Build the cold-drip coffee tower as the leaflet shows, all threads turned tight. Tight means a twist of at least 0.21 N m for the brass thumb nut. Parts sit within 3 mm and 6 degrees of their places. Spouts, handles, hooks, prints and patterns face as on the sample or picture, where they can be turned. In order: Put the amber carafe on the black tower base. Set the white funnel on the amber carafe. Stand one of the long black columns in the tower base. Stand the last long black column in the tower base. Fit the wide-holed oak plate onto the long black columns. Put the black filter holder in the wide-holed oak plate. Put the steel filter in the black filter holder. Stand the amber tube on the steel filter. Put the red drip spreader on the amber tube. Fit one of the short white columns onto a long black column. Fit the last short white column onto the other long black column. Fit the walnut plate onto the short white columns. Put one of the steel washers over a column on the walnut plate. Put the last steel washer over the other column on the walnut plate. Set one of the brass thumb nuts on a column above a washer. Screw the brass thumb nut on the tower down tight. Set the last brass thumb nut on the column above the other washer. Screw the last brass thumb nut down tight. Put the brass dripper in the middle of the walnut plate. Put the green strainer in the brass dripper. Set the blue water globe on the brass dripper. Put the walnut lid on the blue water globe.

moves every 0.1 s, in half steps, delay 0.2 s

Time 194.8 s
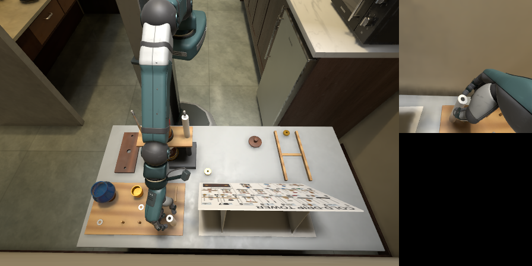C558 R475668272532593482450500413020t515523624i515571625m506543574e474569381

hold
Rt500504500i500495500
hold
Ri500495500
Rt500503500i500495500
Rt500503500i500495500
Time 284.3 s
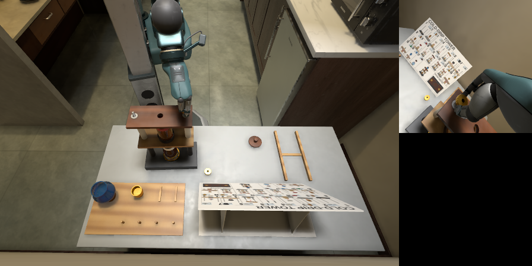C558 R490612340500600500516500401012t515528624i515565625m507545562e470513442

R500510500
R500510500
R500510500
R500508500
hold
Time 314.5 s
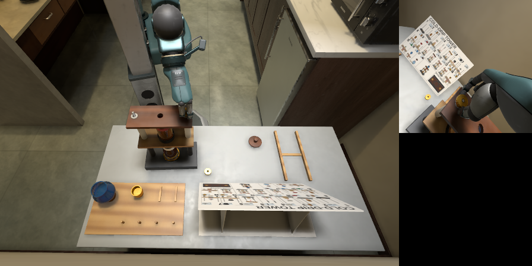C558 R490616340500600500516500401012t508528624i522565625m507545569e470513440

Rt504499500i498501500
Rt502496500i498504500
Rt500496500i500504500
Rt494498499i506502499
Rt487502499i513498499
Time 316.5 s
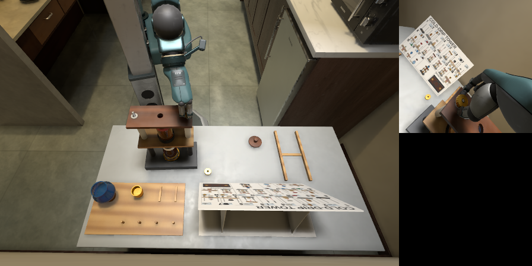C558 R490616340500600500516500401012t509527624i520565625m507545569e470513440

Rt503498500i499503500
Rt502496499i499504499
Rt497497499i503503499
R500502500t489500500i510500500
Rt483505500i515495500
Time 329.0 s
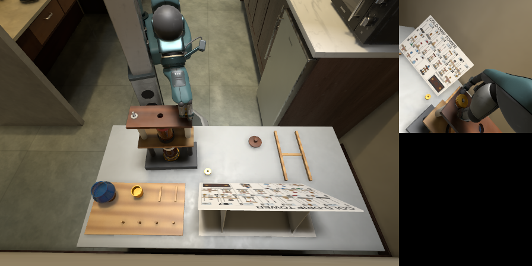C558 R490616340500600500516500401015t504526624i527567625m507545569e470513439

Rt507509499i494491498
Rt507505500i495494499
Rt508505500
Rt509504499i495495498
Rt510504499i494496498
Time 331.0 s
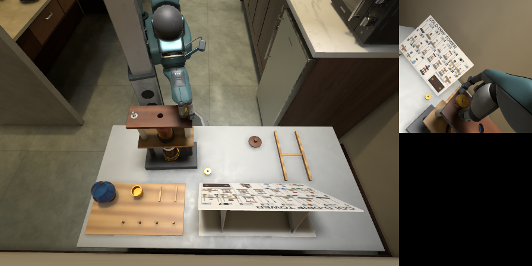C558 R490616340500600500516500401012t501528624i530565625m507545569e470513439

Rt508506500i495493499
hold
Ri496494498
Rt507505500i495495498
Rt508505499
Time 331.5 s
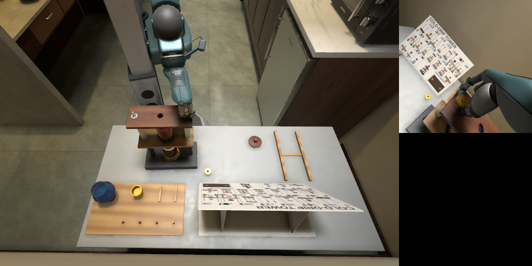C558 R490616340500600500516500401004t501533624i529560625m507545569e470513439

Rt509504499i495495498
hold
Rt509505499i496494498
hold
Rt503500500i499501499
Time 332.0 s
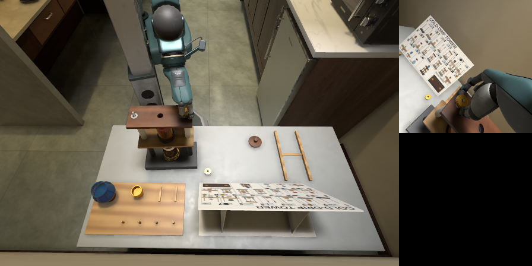C558 R490616340500600500516500401008t504530624i526562626m507545569e470513439

Rt500498500i500503499
Rt499497500i502504499
Rt498498500i503502500
Rt496501500i505499500
Rt494503500i505497500
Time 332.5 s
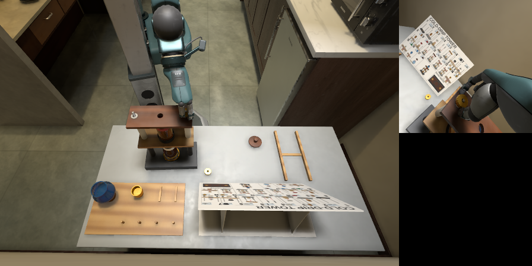C558 R490616340500600500516500401013t505527624i526566625m507545569e470513439

Rt494505500i505495500
Rt497505500i502495500
Rt502507499i499494499
Rt506508499i495492498
Rt507508499i494492498
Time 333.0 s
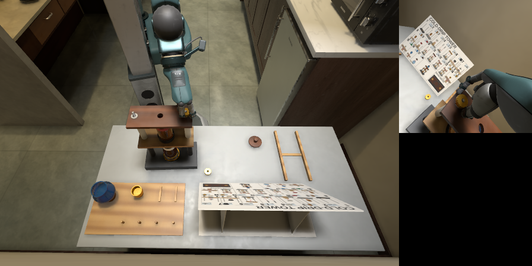C558 R490616340500600500516500401007t498531624i532561625m507545569e470513439

Rt507505500i495494499
hold
Rt507505500
Ri497494498
hold
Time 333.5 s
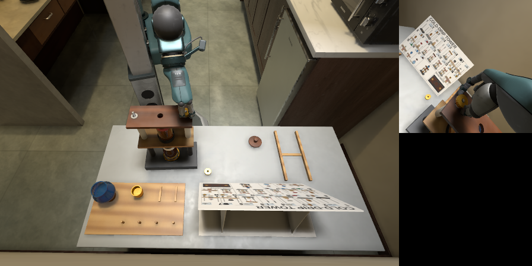C558 R490616340500600500516500401004t501533624i529560625m507545569e470513439

hold
Rt507505499i497494498
hold
hold
Rt503505499i498495498
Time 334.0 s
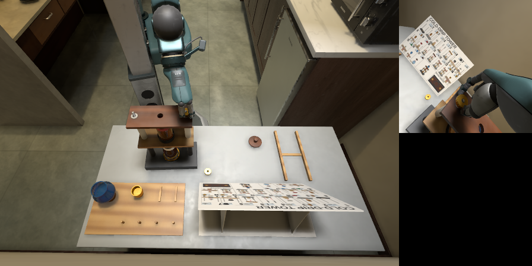C558 R490616340500600500516500401005t502532624i528561625m507545569e470513439

Rt499501500i501500499
Rt497498500i503503500
Rt499496500i502504500
Rt504494500i496506500
Rt510493500i490506500
Rt514495500i487505500
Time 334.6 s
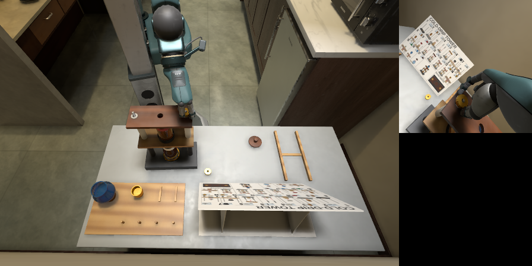C558 R490616340500600500516500401009t500530624i530563625m507545569e470513439

Rt499501500i501500500
Rt501500501i498501501m500499502
Rt504499500i497501500m500499505
Ri493502500
Rt506507500i495497500
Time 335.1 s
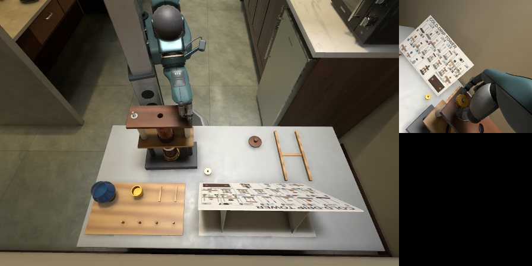C558 R490616340500600500516500401016t508525624i523569625m507544570e470513439

Rt502505500
Ri499496500
Rt500498500i500494500
Rt500503499i500496499
Rt501510498i501491498m500500498
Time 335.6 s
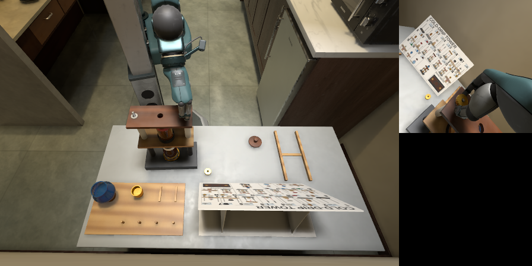C558 R490616340500600500516500401014t515527625i515568626m507543574e470513439

Rt502517496i502487496m500500497
Rt502518495i502485495
Ri502484495m500500497
Rm500500497
R500500500m500500497
Rm500500497
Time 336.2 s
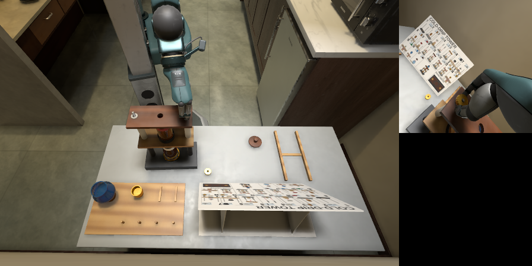C558 R490616340500600500516500401011t515528624i515565625m507544571e470513439

hold
Rm500500497
hold
Rm500500497
hold
hold
Rm500501498
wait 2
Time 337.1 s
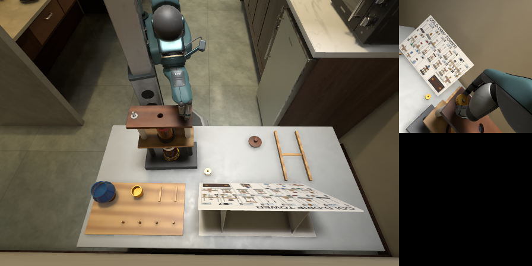C558 R490616340500600500516500401012t515528624i515565625m507544563e470513439

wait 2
Rt501510497i502490497m500500501
Rt500497500i500503500m500500502
Rt498495500i501505500m500500503
Rt493497500i506503500m500500503
Rt487501500i512499500
Rt485506500i515494500m500500502
Rt489509500i511492500
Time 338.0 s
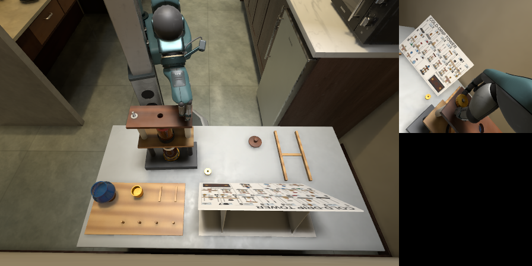C558 R490616340500600500516500401018t511524624i519569625m507545566e470513439

Rt498511500i503490499m500500502
Rt508514499i495486497
Rt513516498i492484495
Rt514510499i493488496
Ri493488496
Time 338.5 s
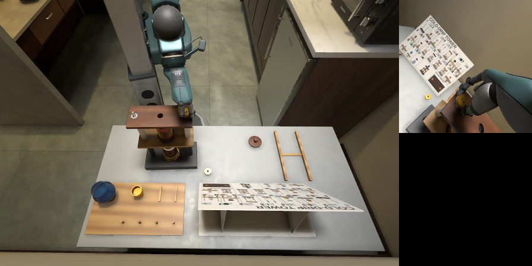C558 R490616340500600500516500401002t500535624i530559625m507545568e470513439

Rt514510498i493488495m500500501
Rt514511497i493488495
Rt514513496i493487494
Rt515514495i493487494
Ri494486494
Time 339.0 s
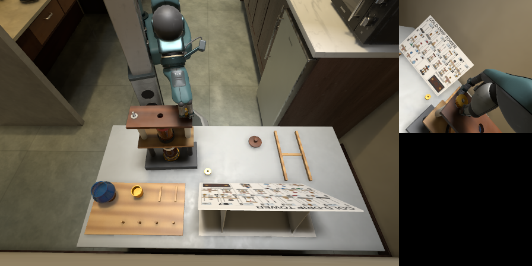C558 R490616340500600500516500401007t504531625i526561626m507545569e470513439

Rt513517494i495485494
hold
Rt504499500i497501500
Rt502497500i499504500
Rt501496500i500505500
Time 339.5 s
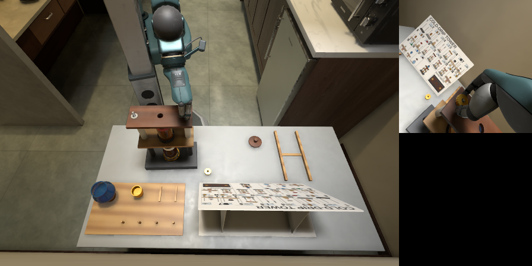C558 R490616340500600500516500401012t514528625i516565625m507545569e470513439

Rt496497500i503503500
Rt490501500i510499500
Rt485505500i514495500
Rt486508500i514492500
Rt493509499i506491499
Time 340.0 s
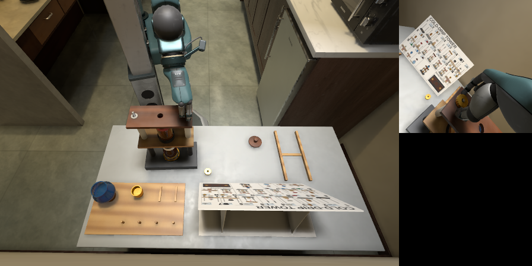C558 R490616340500600500516500401017t508524625i522569626m507545569e470513439

Rt504513499i498488498
Rt512516498i492484496
Rt515511499i492487496
hold
Rt514510498i493488495
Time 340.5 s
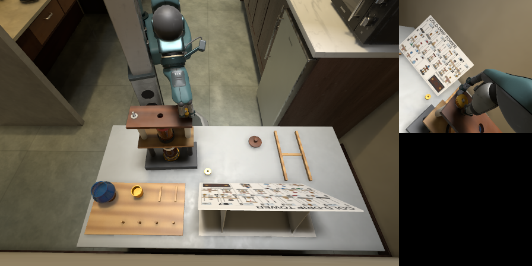C558 R490616340500600500516500401002t501534625i529559626m507545569e470513439

Rt514511497i493488494
Rt514512496i493487494
Rt514514496i493487494
Rt514515495i494486494
Ri495485494
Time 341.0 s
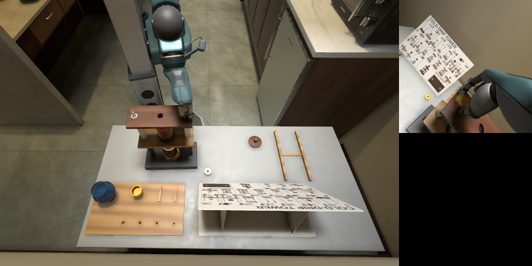C558 R490616340500600500516500401008t505530625i524562626m507545569e470513439

Rt512518494
Rt504500500i496500500
Rt503498499i498503500
Rt502496499i499505500
Rt499497499i502503499
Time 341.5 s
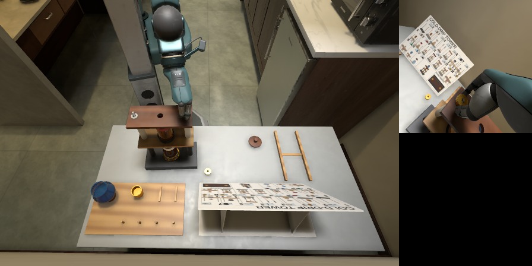C558 R490616340500600500516500401014t513526625i516566626m507545569e470513439

Rt493499500i508501500
Rt486504500i513497500
Rt484508500i514493500
Rt489509500i509492500
Rt500511500i501489499
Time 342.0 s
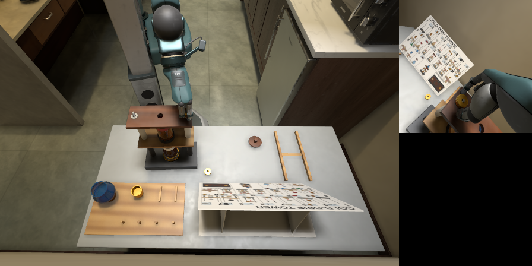C558 R490616340500600500516500401016t505525624i525568626m507545569e470513439

Rt510515499i494485497
Rt514516498i492484495
Rt514510499i493488496
Rt514510498i493488495
Rt514510498i493488495
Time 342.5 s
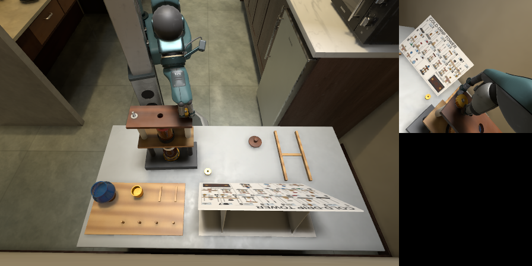C558 R490616340500600500516500401002t501535625i529559626m507545569e470513439

Rt515512497i493487494
Rt515513496i493487494
Rt515514495i493486494
Rt514516495i494485494
Rt513517494
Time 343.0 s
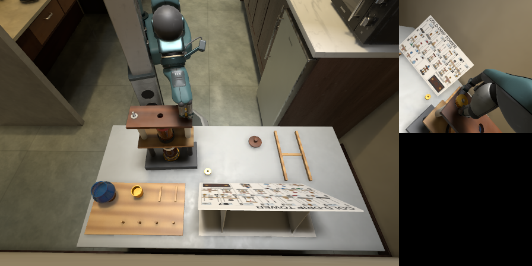C558 R490616340500600500516500401009t506530625i523563626m507545569e470513439

hold
Rt504500500i498501500
Rt502497500i498504500
Rt501497500i500504500
Rt496498499i505502499
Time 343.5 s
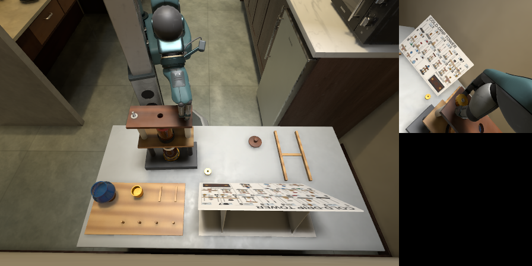C558 R489616340500600500516500401014t513526625i516566626m507545569e470513439

Rt489502500i511499500
Rt484506500i514495500
Rt486508500i512493500
Rt496510499i505491499
Rt507514499i497487498
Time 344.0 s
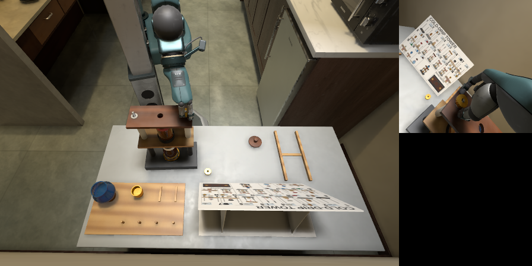C558 R490616340500600500516500401012t499528625i530565626m507545569e470513439

Rt513516498i492484496
Rt515511499
Ri493487495
Rt514511498i493487495
Rt514512497i492487494
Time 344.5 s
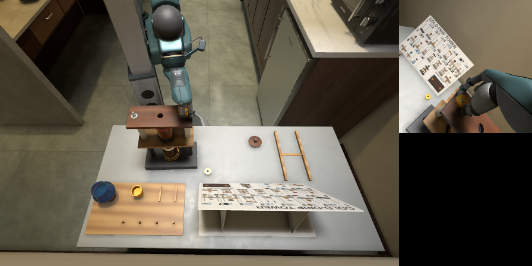C558 R490616340500600500516500401004t501533625i529560626m507545569e470513439

Rt515513496i492487494
Ri493486494
Rt515516495i494485494
hold
Rt512518494i497483494
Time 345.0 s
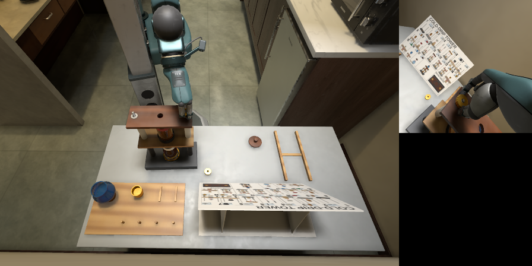C558 R490616340500600500516500401011t506529625i521564626m507545569e470513439

Rt505500499i497500499
Rt504497499i499503499
Rt502496500i500504500
Rt498498500i503503500
Rt492500500i509500500
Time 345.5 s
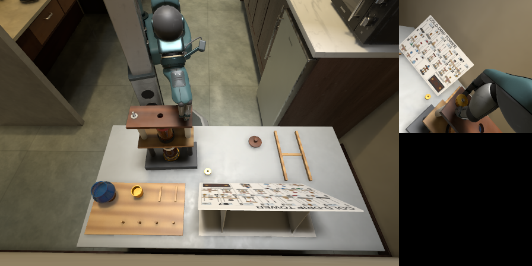C558 R490616340500600500516500401016t514525624i515568625m507545569e470513439

Rt486505500i514496500
Rt485508500i514492500
Rt491509500i508491500
Rt502512499i499489498
Rt511516498i493485496
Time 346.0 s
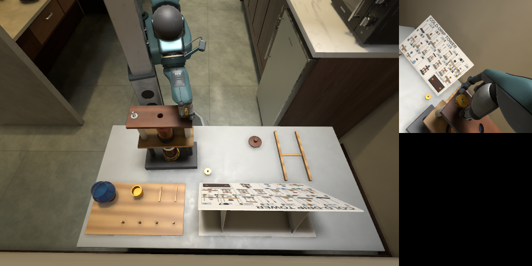C558 R490616340500600500516500401011t499528625i530564626m507545569e470513439

Rt513516498i491484495
Rt515510499i493487496
Ri493487495
Rt515511497
Rt514513496i493487494
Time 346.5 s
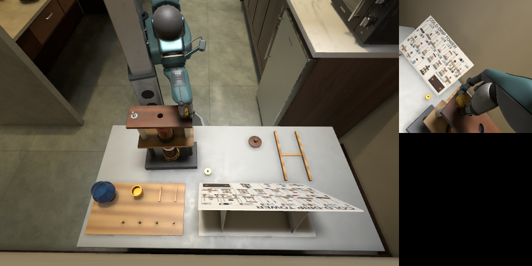C558 R490616340500600500516500401005t502533625i528561626m507545569e470513439

Rt514514495i493486494
Rt514515495i493486494
Ri494485494
Rt511517494
Rt509518494
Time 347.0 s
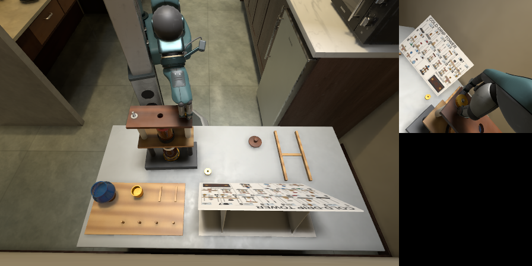C558 R490616340500600500516500401011t511528625i519565626m507545569e470513439

Rt502498500i498502500
Rt501496500i499505500
Rt499496500i501504500
Rt494498500i506502500
Rt487502500i512498500
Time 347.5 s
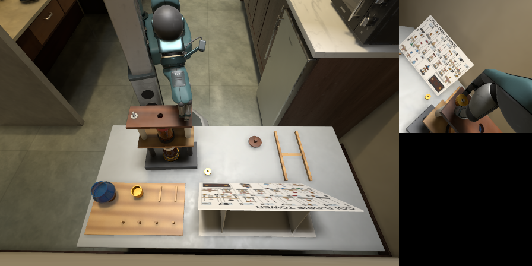C558 R490616340500600500516500401017t514525625i515569626m507545569e470513439

Rt484507500i514494500
Rt488509499i511492499
Rt498511499i503490499
Rt508514499i495486497
Rt513516498i492484495
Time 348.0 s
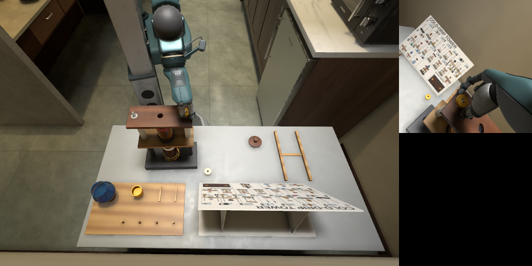C558 R490616340500600500516500401008t498530624i531563625m507545569e470513439

Rt514510499i493488496
Rt514509499
Rt514510498i493488495
Rt514511497i493488495
Rt514513496i493487494
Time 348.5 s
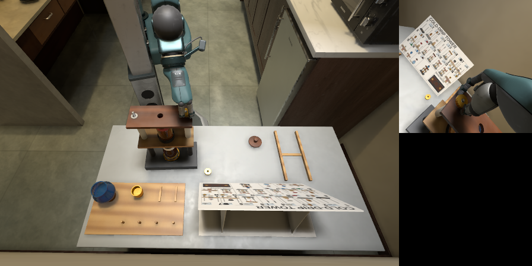C558 R490616340500600500516500401004t503533625i528560626m507545569e470513439

Rt514514495i493486494
Rt514515495
Ri496485494
Rt511518495i498484495
Rt505499500i497502500
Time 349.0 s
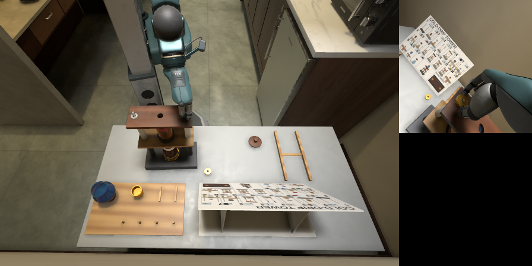C558 R490616340500600500516500401011t510528625i518564626m507545569e470513439

Rt503496499i498504500
Ri500505500
Rt497497500i504503500
Rt490501500i510500500
Rt485505500i514495500
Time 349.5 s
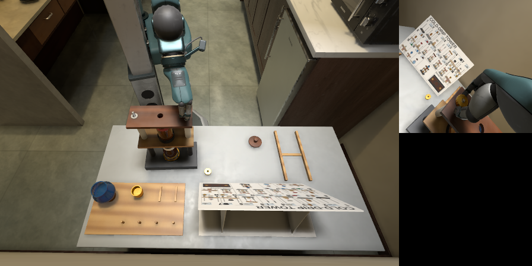C558 R490616340500600500516500401017t515525624i515569626m507545569e470513439

Rt485508500i513492500
Rt493509500i506491499
Rt504513499i498488497
Rt512516498i492484495
Rt515511499
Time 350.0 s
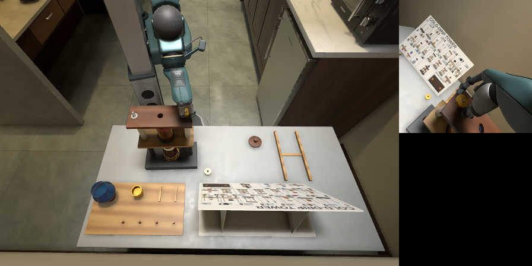C558 R490616340500600500516500401006t498532625i531561625m507545569e470513439

Ri493488496
hold
Rt514511497i493488495
Rt514512496i493487494
Rt515513495i493487494
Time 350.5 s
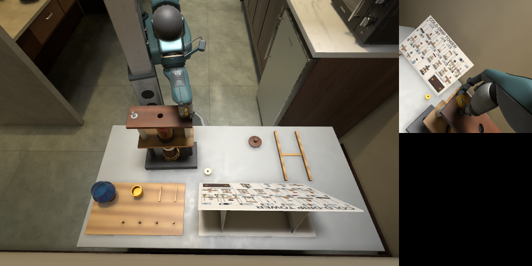C558 R490616340500600500516500401004t502533625i527560626m507545569e470513439

Rt515514495i494486494
Ri495486495
Rt513517495i496485495
Rt507500500i495501500
Rt506498500i497504500
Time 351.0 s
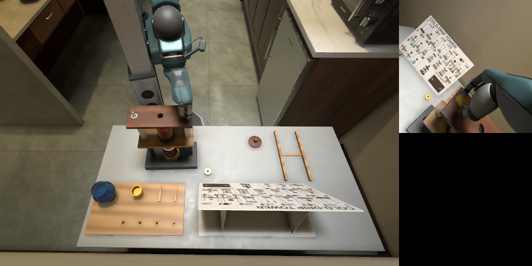C558 R490616340500600500516500401011t508528624i519564625m507545569e470513439

Rt504496500i498505500
Rt500497500i502504500
Rt493499500i508501500
Rt487503500i513497500
Rt485507500i514493500
